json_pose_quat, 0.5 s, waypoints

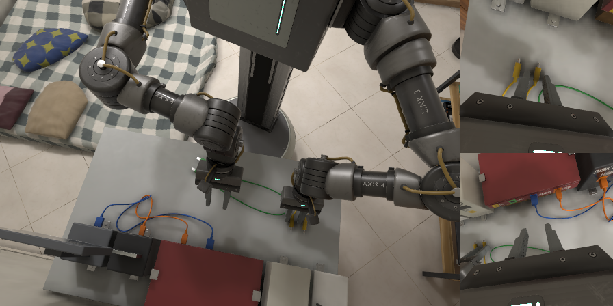R 526 109 141, 51 15 -85, 27 -96 -1, 35. L 449 324 19, 40 12 -91, 27 -96 0, 27. Base. Camera 632 200 885, -31 -16 -94, -45 89 0
{"right": {"position": [0.526, 0.109, 0.141], "rotation": [0.042, -0.952, -0.132, -0.274], "gripper": 0.035}, "left": {"position": [0.449, 0.324, 0.019], "rotation": [0.030, -0.968, -0.135, -0.212], "gripper": 0.027}, "base": [0.000, 0.000, 0.000]}

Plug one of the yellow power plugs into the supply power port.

{"right": {"position": [0.514, 0.104, 0.146], "rotation": [0.035, -0.957, -0.131, -0.255]}, "left": {"position": [0.450, 0.324, 0.016], "rotation": [0.027, -0.967, -0.135, -0.214], "gripper": 0.000}}
